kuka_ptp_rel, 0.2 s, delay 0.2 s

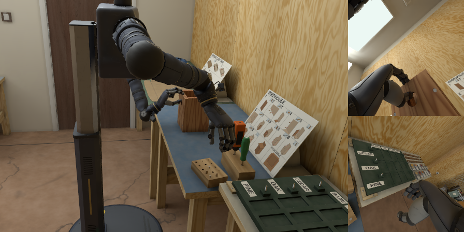R joints 46 92 -73 135 35 -85 108, 350 -445 250, -7 -6 -100, 57 -82 1, 45, tips 15 17 124, 21 77 125, 5 77 125, -12 78 122, -27 80 109. L joints 7 42 -81 85 -113 -104 135, 371 220 183, 100 0 4, 4 1 -100, 23, tips 16 -26 124, 22 -64 125, 7 -64 125, -10 -43 56, -22 -42 51. Torso joints 858. Base. Camera -3 -1289 723, 20 90 -39, 98 -20 6

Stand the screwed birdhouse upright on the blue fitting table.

R: PTP_REL {A1 0.00, A2 -0.03, A3 0.01, A4 -0.09, A5 0.03, A6 0.05, A7 -0.06}
R: GRIP(45.8)
L: PTP_REL {A1 0.03, A2 -0.03, A3 0.00, A4 -0.01, A5 0.02, A6 0.05, A7 -0.02}
L: GRIP(28.8)
L: SET_thumb({thumb_x -0.3, thumb_y 3.5, thumb_z 0.3})
L: SET_index({index_x -0.2, index_y -2.5, index_z 0.0})
L: SET_middle({middle_x -0.1, middle_y -3.4, middle_z 0.2})
